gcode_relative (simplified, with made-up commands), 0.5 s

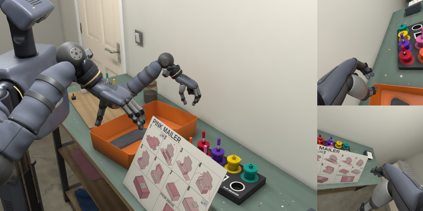R 459 -200 1321, 0 0 -100, 97 26 0, 96, tips 15 -12 123, 21 106 124, 4 106 125, -13 107 122, -28 104 102. L 534 459 1081, 5 -3 -100, -100 -5 -5, 24, tips 15 -28 124, 23 -66 125, 6 -66 125, -10 -40 66, -21 -39 60. Base. Camera 792 -974 1783, -24 86 -44, 96 26 -2

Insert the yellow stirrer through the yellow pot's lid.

T2 G91 G1 X-72.9 Y91.4 Z0.2 A0.3 B0.4 C16.9 S23.6
